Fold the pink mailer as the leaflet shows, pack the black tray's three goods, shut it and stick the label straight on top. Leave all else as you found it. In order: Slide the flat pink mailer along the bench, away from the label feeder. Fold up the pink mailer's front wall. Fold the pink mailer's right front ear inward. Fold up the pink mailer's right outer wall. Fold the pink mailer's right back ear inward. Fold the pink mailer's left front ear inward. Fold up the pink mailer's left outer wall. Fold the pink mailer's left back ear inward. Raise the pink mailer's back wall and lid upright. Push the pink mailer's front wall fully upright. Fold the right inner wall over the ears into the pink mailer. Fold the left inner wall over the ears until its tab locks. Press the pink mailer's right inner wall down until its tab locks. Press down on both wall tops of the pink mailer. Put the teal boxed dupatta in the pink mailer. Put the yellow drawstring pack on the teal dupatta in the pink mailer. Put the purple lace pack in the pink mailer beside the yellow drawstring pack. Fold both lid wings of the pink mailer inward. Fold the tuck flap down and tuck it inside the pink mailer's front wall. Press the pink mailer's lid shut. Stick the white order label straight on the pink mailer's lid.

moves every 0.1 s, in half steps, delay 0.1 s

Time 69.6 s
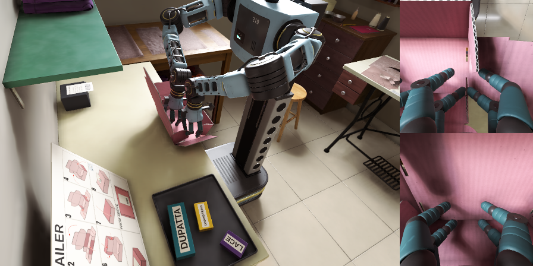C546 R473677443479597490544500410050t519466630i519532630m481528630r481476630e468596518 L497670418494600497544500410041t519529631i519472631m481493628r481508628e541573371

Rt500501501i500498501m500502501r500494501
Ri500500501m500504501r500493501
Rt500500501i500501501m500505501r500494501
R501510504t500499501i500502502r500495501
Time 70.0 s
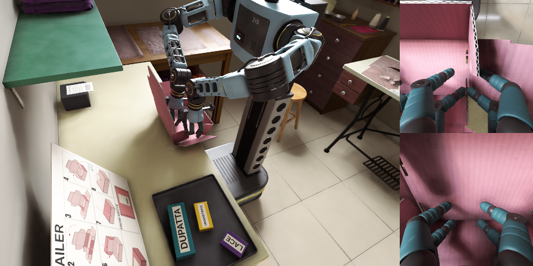C546 R473677443479597490544500410048t519467630i519531630m481529631r481471630e468596518 L497670418494600497544500410041t519529631i519472631m481493628r481508628e541574371

R515480514m500504500r500496500 L501508502
R531444525t500498501r500497500 L501512502
R549412532i500502500
R565402535498500501500t500498500i500503500m500503500r500497500
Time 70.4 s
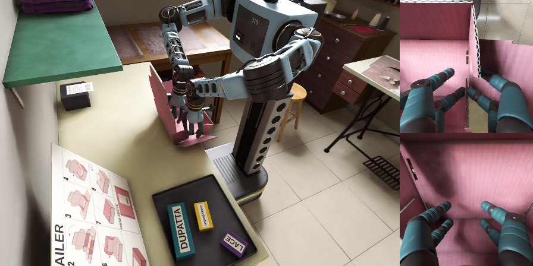C546 R476672445479597490544500410051t519466631i519533631m481533631r481467631e467594520 L497671418494600497544500410041t519529631i519472631m481493627r481507628e541574371

R582418538e490466514 L502506499
R596438538499500498500e495478503
R609462539492500496500e498494504
R616478539483502490500
